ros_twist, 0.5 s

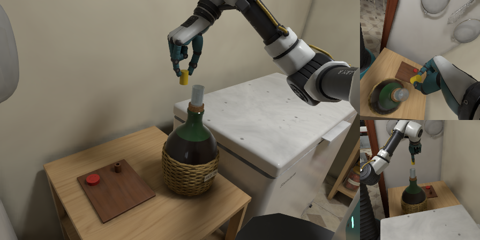R 433 -394 410, 0 -1 -100, 49 87 0, 9, tips 16 30 124, 16 62 125, 7 45 63, -10 42 56, -22 42 51. Base. Camera 146 148 608, 41 -77 -49, -86 -50 7

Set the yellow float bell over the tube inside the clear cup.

twist: {linear: {x: -0.050, y: -0.066, z: -0.009}, angular: {x: -0.01, y: -0.01, z: 0.10}}
gripper: {position: 0.000}
thumb: {thumb_x: 0.000, thumb_y: 0.000, thumb_z: 0.000}
index: {index_x: 0.000, index_y: 0.000, index_z: 0.000}
middle: {middle_x: 0.000, middle_y: 0.000, middle_z: 0.000}
ring: {ring_x: 0.000, ring_y: 0.000, ring_z: 0.000}
little: {little_x: 0.000, little_y: 0.000, little_z: 0.000}
cmd_vel: {linear: {x: 0.000, y: 0.000}, angular: {z: 0.000}}
